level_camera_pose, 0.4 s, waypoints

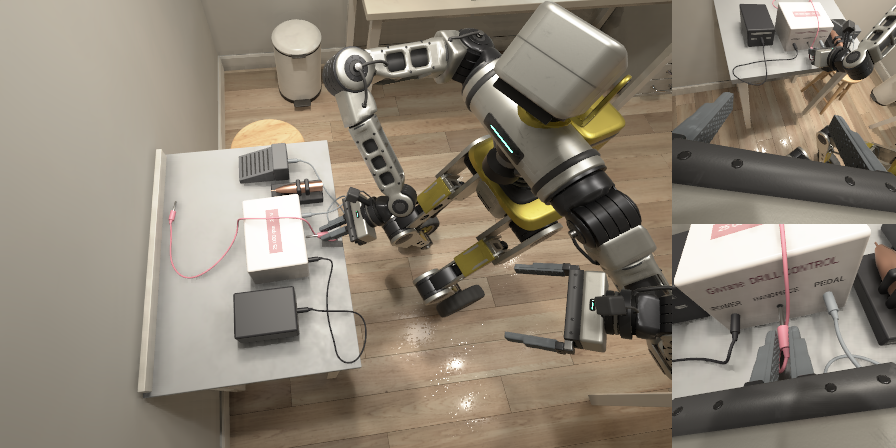R 2 854 371, -80 58 -13, -17 0 99, 13. L 327 624 149, -75 61 26, 31 -2 95, 110. Base. Camera 903, 3 91 42, 100 -3 0
R500714343420558487483500599013 L582656287425561526531498595110 B500500500

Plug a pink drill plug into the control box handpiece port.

R499714343420558486483501599000
